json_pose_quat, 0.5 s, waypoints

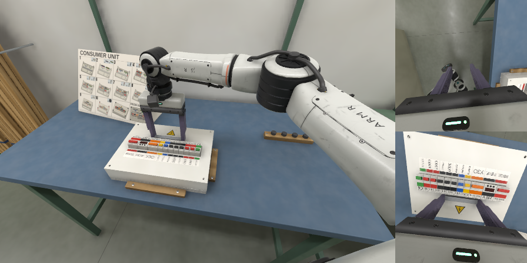R 579 -50 80, 0 0 -100, 45 89 0, 100. L 360 353 163, 0 0 -100, 92 -38 0, 55. Base. Camera 150 -25 474, 71 -23 -67, -30 -95 0
{"right": {"position": [0.579, -0.050, 0.080], "rotation": [0.002, -0.232, -0.973, 0.000], "gripper": 0.100}, "left": {"position": [0.360, 0.353, 0.163], "rotation": [0.000, -0.832, -0.555, 0.000], "gripper": 0.055}, "base": [0.000, 0.000, 0.000]}

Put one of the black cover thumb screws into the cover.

{"right": {"position": [0.578, -0.052, 0.086], "rotation": [0.004, -0.231, -0.973, 0.001], "gripper": 0.115}, "left": {"rotation": [0.001, -0.834, -0.552, -0.002]}}
